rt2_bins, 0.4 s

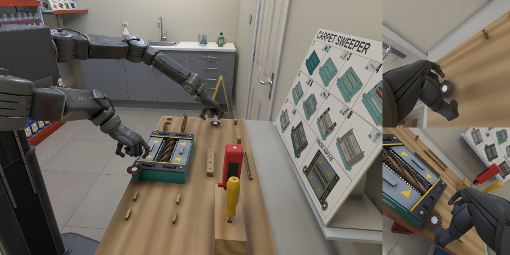R 431 69 112, 1 0 -100, 98 22 1, 37, tips 13 5 96, 13 74 96, 5 36 63, -8 34 55, -18 32 50. L 556 555 59, -1 -1 -100, -87 -49 1, 38, tips 13 -5 96, 13 -74 96, 6 -36 62, -9 -34 56, -18 -32 50. Base. Camera 826 -499 548, -30 85 -44, 94 34 1

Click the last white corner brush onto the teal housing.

0 128 128 128 128 128 128 137 128 128 128 128 128 128 128 128 128 128 128 128 128 128 128 133 147 126 127 128 157 135 128 128 128 128 128 128 128 128 128 128 128 128 128 128 128 128 128 128
